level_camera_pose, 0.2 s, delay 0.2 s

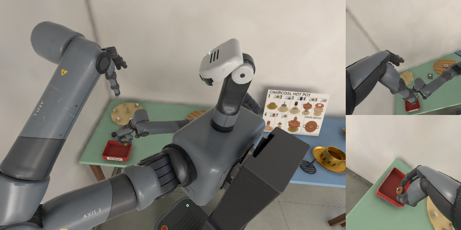R -231 806 624, 1 100 0, -100 1 8, 10, tips 17 28 123, 25 63 125, 6 45 63, -14 43 56. L -157 297 485, 24 94 23, 7 21 -97, 96, tips 17 13 122, 29 -106 123, 6 -107 125, -18 -107 121. Base. Camera 1678, 3 68 73, 100 -5 0
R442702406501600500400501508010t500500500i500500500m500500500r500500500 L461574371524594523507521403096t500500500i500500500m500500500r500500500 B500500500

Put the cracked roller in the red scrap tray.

R431715408501600500400501508000t501507498i500494498
